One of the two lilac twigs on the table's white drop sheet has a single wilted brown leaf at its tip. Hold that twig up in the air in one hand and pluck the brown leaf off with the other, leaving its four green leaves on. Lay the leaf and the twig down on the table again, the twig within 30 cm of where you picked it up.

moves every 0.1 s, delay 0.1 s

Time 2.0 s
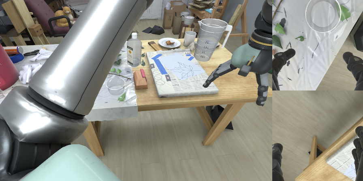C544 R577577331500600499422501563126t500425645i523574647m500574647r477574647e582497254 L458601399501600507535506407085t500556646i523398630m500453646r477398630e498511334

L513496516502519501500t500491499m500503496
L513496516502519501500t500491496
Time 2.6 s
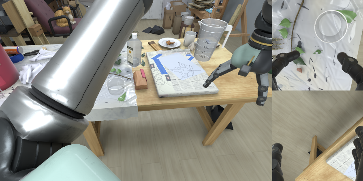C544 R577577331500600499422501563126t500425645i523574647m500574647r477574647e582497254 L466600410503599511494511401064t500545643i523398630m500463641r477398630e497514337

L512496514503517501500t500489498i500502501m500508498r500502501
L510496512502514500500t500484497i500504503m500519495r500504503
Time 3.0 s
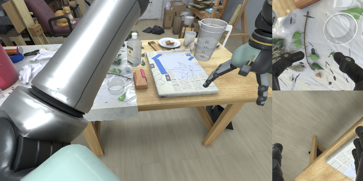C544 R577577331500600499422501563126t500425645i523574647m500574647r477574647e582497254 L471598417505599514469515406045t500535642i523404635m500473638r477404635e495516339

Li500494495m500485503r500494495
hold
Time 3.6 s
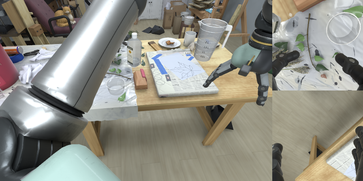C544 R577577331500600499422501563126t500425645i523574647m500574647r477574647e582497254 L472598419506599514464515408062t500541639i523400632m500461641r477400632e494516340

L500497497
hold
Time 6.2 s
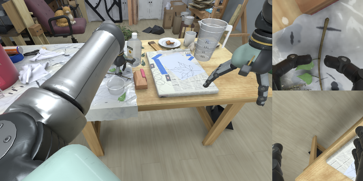C544 R577577331500600499422501563126t500425645i523574647m500574647r477574647e582497254 L478639437506599514463516408019t500520629i523399630m500483630r477398629e480547353

hold
hold
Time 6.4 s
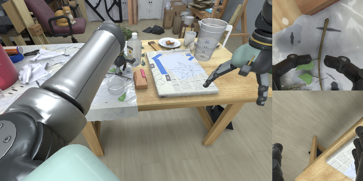C544 R577577331500600499422501563126t500425645i523574647m500574647r477574647e582497254 L479639436506599514463516409019t500520629i523399630m500483631r477397629e480547353

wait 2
Ri500506498r500506498
Ri500516492r500516492
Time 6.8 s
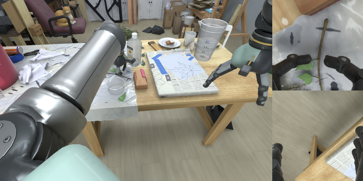C544 R577577331500600499422501563126t500425645i523574647m500574647r477574647e582497254 L479639436506599514463516409019t500519629i523399630m500483631r477397629e480547353

Ri500516491r500516491
Ri500522486r500522486
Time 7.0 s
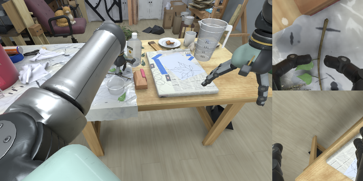C544 R577577331500600499422501563126t500425645i523583643m500574647r477583643e582497254 L479639436506599514463516408019t500519629i523399630m500483631r477397629e480547353

hold
Ri500511492r500511492
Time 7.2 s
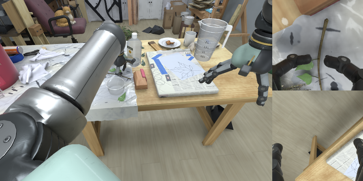C544 R577577331500600499422501563126t500424645i523596635m500574647r477596635e582497254 L478639436506599514463516408019t500519629i523399630m500483631r477397629e480547353

hold
Ri500502498r500502498
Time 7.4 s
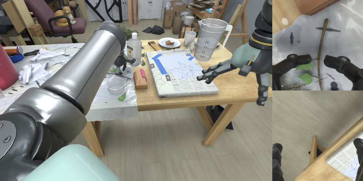C544 R577577331500600499422501563126t500424645i523601631m500574647r477601631e582497254 L478639436506599514463516408019t500519629i523399630m500483631r477397629e480547353

L500499498
L500501498
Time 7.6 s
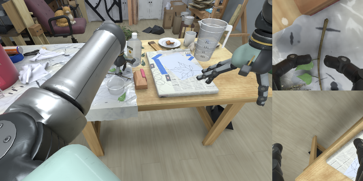C544 R577577331500600499422501563126t500424645i523602630m500574647r477602630e582497254 L479639436506599514463516409019t500519629i523399630m500483631r477397629e480547353

L500503498500501500500
L500503498
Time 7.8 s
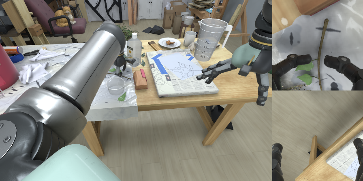C544 R577577331500600499422501563126t500424645i523602629m500574647r477602629e582497254 L479640436506599514463515409019t500519629i523399630m500483631r477397629e480547353

L500503497
L500503497500501500500
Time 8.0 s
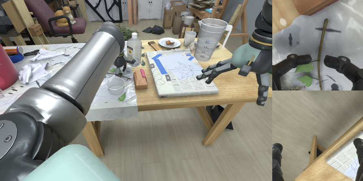C544 R577577331500600499422501563126t500424645i523602629m500574647r477602629e582497254 L479641436506599514462515409019t500519629i523399630m500483631r477397629e480548353

L500503497
L500504498
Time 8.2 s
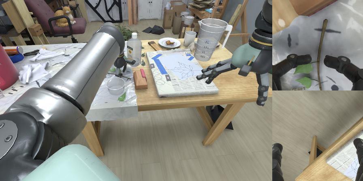C544 R577577331500600499422501563126t500424645i523602629m500574647r477602629e582497254 L478642436506599514461515409019t500519629i523399630m500483631r477397629e480549353

L500504498
L500504498
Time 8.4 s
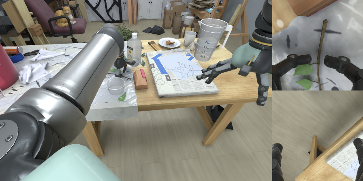C544 R577577331500600499422501563126t500424645i523602629m500574647r477602629e582497254 L479643436506599514461515409019t500519629i523399630m500483631r477397629e479550354

L500504498501501500500
L500504497
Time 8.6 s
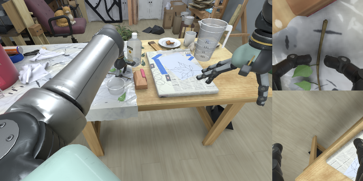C544 R577577331500600499422501563126t500424645i523602629m500574647r477602629e582497254 L479645436506599514461515409019t500519629i523399630m500483631r477397629e479551354

L501504497
L500504497
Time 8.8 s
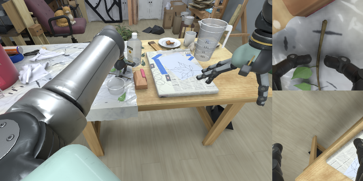C544 R577577331500600499422501563126t500424645i523602629m500574647r477602629e582497254 L479646436506599514460516410019t500519629i523399630m500483631r477397629e479551354

L499504498
L500504498
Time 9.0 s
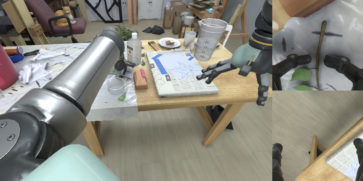C544 R577577331500600499422501563126t500424645i523602629m500574647r477602629e582497254 L478647436506599514460516410019t500519629i523399630m500483631r477397629e479552354

L500504497
L500498498t500500501
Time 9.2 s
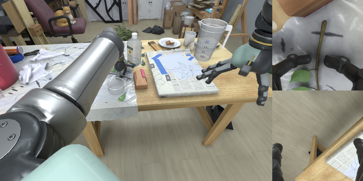C544 R577577331500600499422501563126t500424645i523602629m500574647r477602629e582497254 L478648436506599514460516410018t500519628i523399630m500483631r477397629e479553354

hold
hold
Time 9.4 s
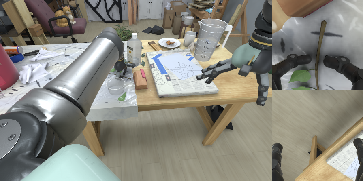C544 R577577331500600499422501563126t500424645i523602629m500574647r477602629e582497254 L478647437506599514460516410018t500519628i523399630m500483631r477397629e478553354

hold
hold
Lt500500501
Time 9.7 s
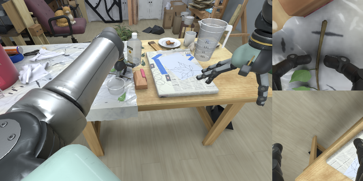C544 R577577331500600499422501563126t500424645i523602629m500574647r477602629e582497254 L478647436506599514460516410018t500519628i523399630m500483631r477397629e478553354

Rt500502500m500498500 L501499497t500498501m500502500
Rt500506500m500494500 L501500497t500495500m500505500
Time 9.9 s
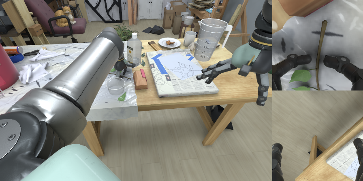C544 R577577331500600499422501563126t500425645i523602629m500574647r477602629e582497254 L478647436506599514460516410018t500519629i523399630m500483631r477397629e478553354

Rt500509500m500491500 L500501498
Rt500510500m500490500 Lt500496500m500505500
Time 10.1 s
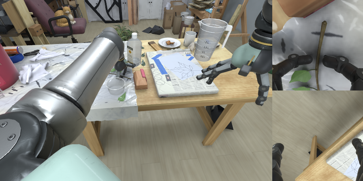C544 R577577331500600499422501563123t500428645i523602629m500569647r477602629e582497254 L479648436506599514460516410013t500516629i523399630m500485631r477397629e479553354

Rt500510500m500490500 Lm500505500
Rt500508500m500490500 Lt500498501m500505500
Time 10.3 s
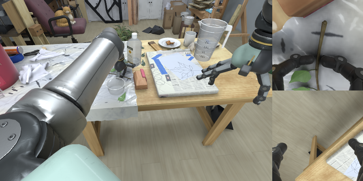C544 R577577331500600499422501563110t500435645i523602629m500563647r477602629e582497254 L478648437506599514460516410008t500514628i523399630m500488631r477397629e478553354

Rt500507499m500489499 L500500498t500497501m500505500
Rt500506499m500489499 Lt500497501m500505500
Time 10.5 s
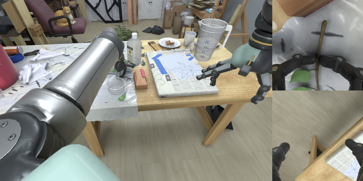C544 R577577331500600499422501563099t500439646i523602629m500557647r477602629e582497254 L478648437506599514460516410004t500513628i523399630m500491631r477397629e478553354

Rt500506500m500489500 Lt500496501m500504500
Rt500507500m500489500 Lt500496500m500503500
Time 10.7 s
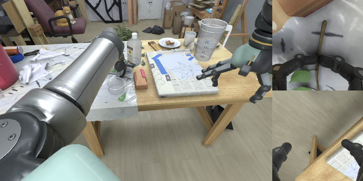C544 R577577331500600499422501563089t500443645i523602629m500550646r477602629e582497254 L478648437506599514460516410000t500511629i523399630m500494631r477397629e478554354

Rt500508500m500489500 Lt500499500
Rt500509500m500489500 Lt500499498i500500499m500506496r500501501
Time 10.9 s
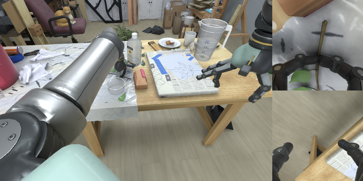C544 R577577331500600499422501563079t500446645i523602629m500543646r477602629e582497254 L478648437506599514460516410000t500509629i523399630m500494631r477397629e478554354

Rt500509499m500489500 Li500501501r500504503
Rt500509499m500488500 Lt500497498i500501501m500507496r500505504
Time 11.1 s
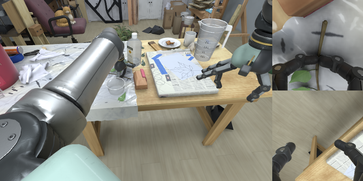C544 R577577331500600499422501563068t500451645i523602629m500537646r477602629e582497254 L478648437506599514460516410000t500510628i523400632m500495631r477398629e478554354

Rt500509500m500490500 L500498497i500501500r500505504
R498500500502500501500t500509500m500495500 L500492497t500496498i500501501m500507496r500504503
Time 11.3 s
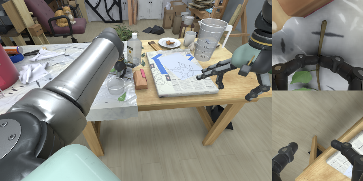C544 R577577331500600499422501563057t500456645i523602629m500530647r477602629e582497254 L478648437506599514460516410000t500510628i523401632m500495630r477401632e478554354

R497500502504500503500t500510500m500497500 L500486497t500495498i500501501m500508496r500504503
R496501503506500504500t500511500 L500481496500499500500i500504503m500509495r500504503
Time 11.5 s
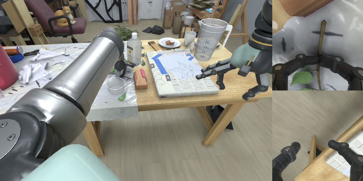C544 R576577332499600501422499563048t500460645i523602629m500527646r477602629e583497254 L478646436506599514460516410000t500510628i523401633m500495631r477404634e479553354

R496501504507500505500 L499476493t500494497i500502502m500509494r500504503
R494501505508501505500t500507499i500498502m500487497r500498502 L496465489t500493496m500510493
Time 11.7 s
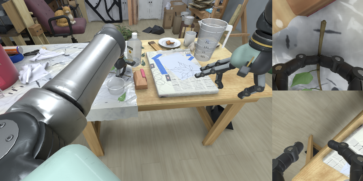C544 R575577333496600505422493563042t500466645i523602629m500526646r477602629e586497252 L478642436506599514461516409000t500510629i523404635m500496631r477406636e480550353

R493501505509501506500t500501500i500501500m500499500r500501500 L495456486500499499500i500502501m500511493r500503502
R493501506510500506500t500503500 L495451484499495499500
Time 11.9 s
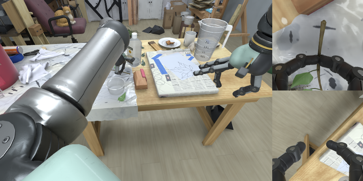C544 R574578335492599511423487563033t500470645i523602630m500520645r477602630e591499250 L477634434506599515461516409000t500510629i523403634m500496631r477408637e483545352

R493501506510500506500m500506501 L495454485499491498500t500492495m500513492r500502502e505466492
R492501507509500506500t500503500 L496467490498486497500i500504503m500513491r500502502
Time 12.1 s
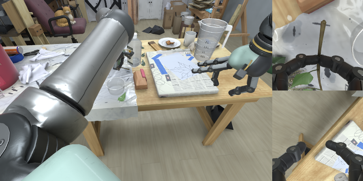C544 R572578337487597519424479561035t500470645i523602630m500523646r477602630e596501248 L476624431507599514466516407000t500510629i523406636m500496631r477409638e487537350

R492501507509500506500 L497482495498483497500t500491494i500505503m500514490r500503502
R493502508509500506500 L498489497498481497500i500505503r500501500
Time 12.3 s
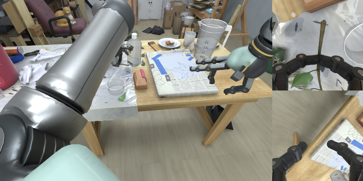C544 R570579339483595525425471560035t500472645i523602630m500525646r477602630e600503247 L476618430508599514477516404000t500510629i523408637m500496631r477410639e487531349

R494502507509500506500 L499491498498481496500t500490493i500504502m500515489
R494502506509501506500 L500490498498482496500i500503502m500516489r500502501
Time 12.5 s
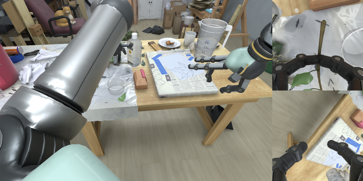C544 R569579341479593531427464558035t500472645i523602630m500525646r477602630e605506245 L475616429508599514492514401000t500510629i523411639m500496631r477411639e487528348

R493501505510501506500 L499490497498482496500
R492501506510500506500 L499489497498481496500t500489492i500502501m500517487r500504502
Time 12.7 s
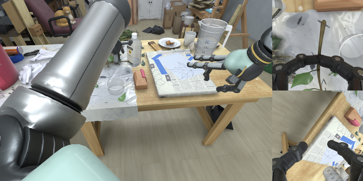C544 R567580343475589537429457556035t500472645i523602630m500525646r477602630e608509243 L475614429510599513506513401000t500510629i523413640m500496631r477412639e485526348

R493502506509500506500 L499490497498481496500
R493502507509500506500 L499491498498482496500t500488491i500502501m500518486r500503502
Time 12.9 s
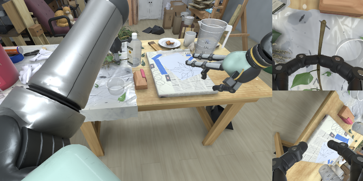C544 R565580345471585543431450552035t500473645i523602630m500525646r477602630e612512242 L475612429511599513521511403000t500510629i523414641m500496631r477414641e484524348

R494502507509500506500 L498491498498482496500
R494502507509500507500e511516495 L499490498499481496500t500487491i500503502m500520485r500502502
